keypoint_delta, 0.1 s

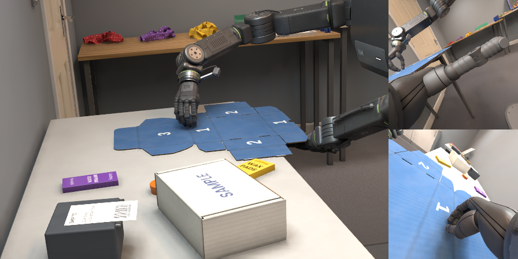R -31 454 1558, 3 99 -11, -18 -10 -98, 5, tips 13 31 104, 18 49 105, 4 49 105, -10 50 102, -23 51 92. L 289 552 1471, 9 89 44, 54 33 -78, 81, tips 103 -2 27, 23 -120 81, 4 -129 85, -15 -121 82, -32 -103 71. Base. Camera 1270, -2 29 96, 100 7 0

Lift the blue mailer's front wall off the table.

R500513499502500506500499493t498493502i500500500m500500500r500500500l500500500 L498501499500499501500500501t500501499i500499499m500500500r500500499 B500500500
